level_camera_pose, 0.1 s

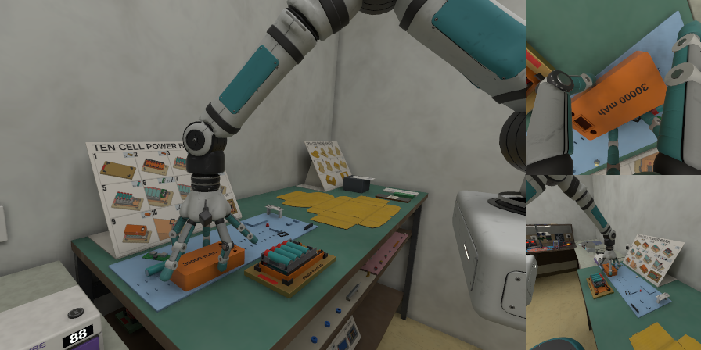R -115 270 528, 0 100 0, -74 0 67, 92, tips 0 -54 147, 113 -37 129, 32 44 147, -32 44 147, -113 -37 129. Base. Camera 305, 1 16 99, 100 -3 0
R471567382500600500426500567092t500500500i500500500m500500500r500500500l500500500 B500500500

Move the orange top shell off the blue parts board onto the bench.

R471567382500600500426500567088t500503500m498497500r502497500l501500500
